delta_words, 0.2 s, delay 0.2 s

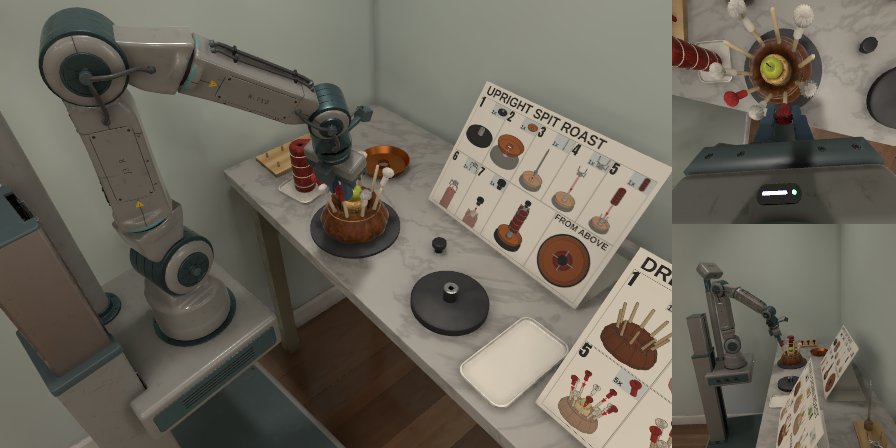R -30 617 792, 6 96 29, 79 14 -60, 24. Base. Camera 786, -4 67 75, 100 7 0

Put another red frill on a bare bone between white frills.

R down 11 away 3 tipaway 0 close 4 B500500500
